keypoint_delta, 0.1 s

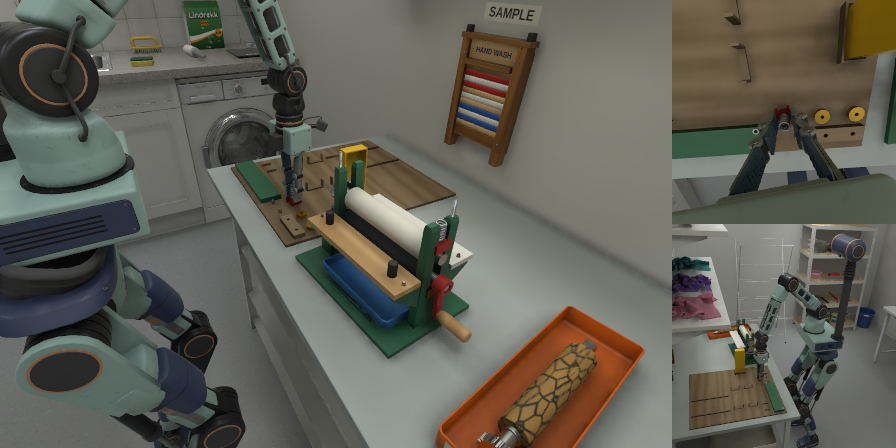R -105 470 847, 0 100 0, 63 0 -78, 24. Base. Camera 519, 1 56 83, 100 -1 0

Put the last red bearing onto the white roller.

R500496500506501493494501508 B500500500
